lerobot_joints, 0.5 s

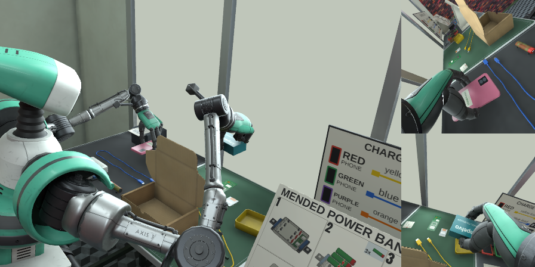R joints 74 60 -30 118 68 -84 54, 526 -210 302, 22 33 -92, 97 -8 21, 45, tips 15 15 124, 23 75 126, 7 75 125, -10 43 56, -22 42 51. L joints 65 42 -31 68 90 -96 -68, 573 286 83, 1 -3 -100, -13 99 -3, 64, tips 15 -5 124, 24 -84 125, 6 -84 125, -10 -42 57, -22 -42 51. Torso joints 222. Base. Camera -177 -893 751, 60 69 -40, 77 -64 5
{"right_j1.pos": 73.5, "right_j2.pos": 60.2, "right_j3.pos": -29.9, "right_j4.pos": 118.1, "right_j5.pos": 67.7, "right_j6.pos": -83.9, "right_j7.pos": 53.9, "right_grip.pos": 47, "right_thumb_x.pos": 14.6, "right_thumb_y.pos": 14.9, "right_thumb_z.pos": 124.0, "right_index_x.pos": 22.8, "right_index_y.pos": 74.9, "right_index_z.pos": 125.7, "right_middle_x.pos": 7.0, "right_middle_y.pos": 75.3, "right_middle_z.pos": 125.5, "right_ring_x.pos": -10.0, "right_ring_y.pos": 43.3, "right_ring_z.pos": 55.7, "right_little_x.pos": -21.8, "right_little_y.pos": 41.6, "right_little_z.pos": 51.0, "left_j1.pos": 64.7, "left_j2.pos": 42.3, "left_j3.pos": -30.7, "left_j4.pos": 68.1, "left_j5.pos": 90.0, "left_j6.pos": -96.5, "left_j7.pos": -68.0, "left_grip.pos": 66, "left_thumb_x.pos": 15.5, "left_thumb_y.pos": -5.2, "left_thumb_z.pos": 124.5, "left_index_x.pos": 23.5, "left_index_y.pos": -84.1, "left_index_z.pos": 125.5, "left_middle_x.pos": 6.3, "left_middle_y.pos": -83.9, "left_middle_z.pos": 125.0, "left_ring_x.pos": -10.2, "left_ring_y.pos": -41.6, "left_ring_z.pos": 57.0, "left_little_x.pos": -21.7, "left_little_y.pos": -41.6, "left_little_z.pos": 51.4, "t1.pos": 222.3, "forward.pos": 0.0, "left.pos": 0.0, "turn_left.pos": 0.0}

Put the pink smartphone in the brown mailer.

{"right_j1.pos": 73.5, "right_j2.pos": 60.3, "right_j3.pos": -29.9, "right_j4.pos": 118.1, "right_j5.pos": 67.7, "right_j6.pos": -83.9, "right_j7.pos": 53.9, "right_grip.pos": 32, "right_thumb_x.pos": 15.4, "right_thumb_y.pos": 30.2, "right_thumb_z.pos": 121.4, "right_index_x.pos": 22.0, "right_index_y.pos": 67.2, "right_index_z.pos": 124.5, "right_middle_x.pos": 6.9, "right_middle_y.pos": 68.4, "right_middle_z.pos": 123.6, "right_ring_x.pos": -10.3, "right_ring_y.pos": 42.7, "right_ring_z.pos": 55.9, "right_little_x.pos": -21.1, "right_little_y.pos": 40.7, "right_little_z.pos": 51.8, "left_j1.pos": 57.9, "left_j2.pos": 49.9, "left_j3.pos": -22.1, "left_j4.pos": 89.2, "left_j5.pos": 90.3, "left_j6.pos": -85.8, "left_j7.pos": -41.9, "left_grip.pos": 51, "left_thumb_x.pos": 16.3, "left_thumb_y.pos": -26.6, "left_thumb_z.pos": 122.6, "left_index_x.pos": 22.5, "left_index_y.pos": -75.7, "left_index_z.pos": 124.7, "left_middle_x.pos": 6.1, "left_middle_y.pos": -73.5, "left_middle_z.pos": 123.2, "left_ring_x.pos": -10.4, "left_ring_y.pos": -41.8, "left_ring_z.pos": 56.8, "left_little_x.pos": -21.4, "left_little_y.pos": -41.6, "left_little_z.pos": 51.2, "t1.pos": 222.3, "forward.pos": 0.0, "left.pos": 0.0, "turn_left.pos": 0.0}
